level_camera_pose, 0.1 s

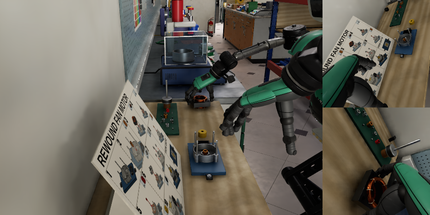R 163 473 1196, -5 95 31, -99 0 -15, 92, tips 15 -7 124, 24 100 126, 7 100 125, -10 40 66, -21 39 60. L 183 268 476, -1 100 1, 69 1 -72, 96, tips 15 12 123, 21 -106 124, 4 -106 125, -13 -107 122, -28 -104 102. Base. Camera 1363, -1 39 92, 100 3 0
R541618549495595531401500485092t500500500i500500500m500500500r500500500l500500500 L546567369499600501569501428096t500500500i500500500m500500500r500500500l500500500 B500500500

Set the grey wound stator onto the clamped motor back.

R541618549495595531401500485081t500506500i500495500m500495500
